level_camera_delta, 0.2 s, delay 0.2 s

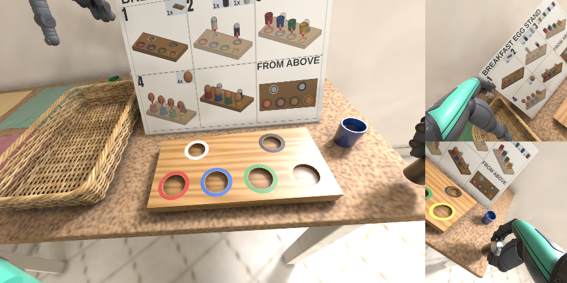R 286 227 139, 0 100 0, -7 0 100, 25, tips 15 24 124, 24 64 125, 6 65 125, -10 41 57, -22 41 52. L -219 52 328, 0 100 0, -31 0 -95, 96, tips 15 12 123, 21 -106 124, 4 -106 125, -13 -107 122, -28 -104 102. Base. Head 19 28. Camera 1093, -9 74 67, 99 12 0

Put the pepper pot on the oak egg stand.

R458467519500498500485t501515496i499492498m500492497r500502499l500501499 L500500500
